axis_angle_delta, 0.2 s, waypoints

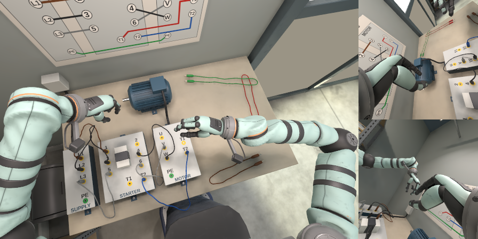R 447 19 307, 14 81 -57, 41 48 78, 9, tips 13 24 104, 13 55 105, 5 36 62. L 549 199 297, 0 0 -100, -53 85 0, 10, tips 13 -23 104, 13 -55 106, 6 -37 62. Base. Camera 331 86 781, 30 -14 -94, -27 -96 6

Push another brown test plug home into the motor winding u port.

right position: -4.7 1.8 1.7; rotation: 0.16 -0.79 0.59 22.8; gripper: 0.9; thumb: 0.1 0.0 0.0; index: 0.0 0.0 0.0; middle: 0.0 -0.1 0.0
left position: 0.0 0.0 0.0; rotation: -0.99 -0.15 -0.06 0.1; gripper: 1.0; thumb: 0.0 0.0 0.0; index: 0.0 0.0 0.0; middle: 0.0 0.0 0.0
